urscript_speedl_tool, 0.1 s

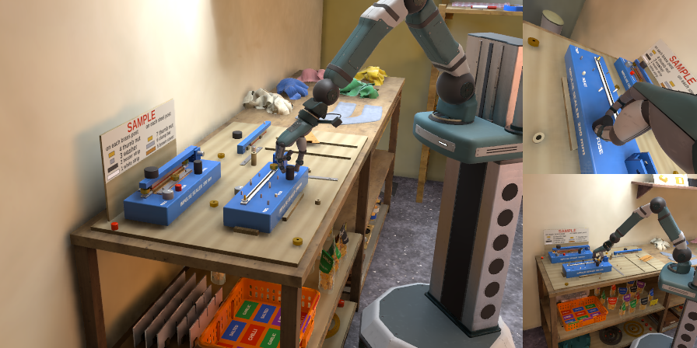R 87 595 1541, 0 100 0, -93 0 -38, 11, tips 19 29 124, 15 67 125, 7 43 74. Base. Camera 701, 0 37 93, 100 -1 0

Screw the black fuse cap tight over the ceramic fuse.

speedl(in_tool([0.000, 0.000, 0.000, 0.00, 0.00, 0.00]), a=5)
rq_move(228)
set_thumb([0.000, 0.000, 0.000])
set_index([0.000, 0.000, 0.000])
set_middle([0.000, 0.000, 0.000])
set_base([0.000, 0.000, 0.00])
